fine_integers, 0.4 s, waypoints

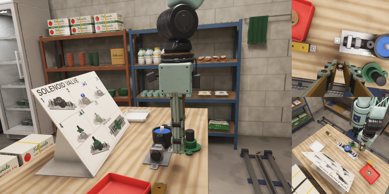R 597 367 76, 1 0 -100, 0 -100 0, 19. Camera 520 949 362, 27 -93 -23, -96 -27 -6
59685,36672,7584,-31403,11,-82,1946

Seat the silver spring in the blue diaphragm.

62004,33006,12642,-31434,14,16,1456
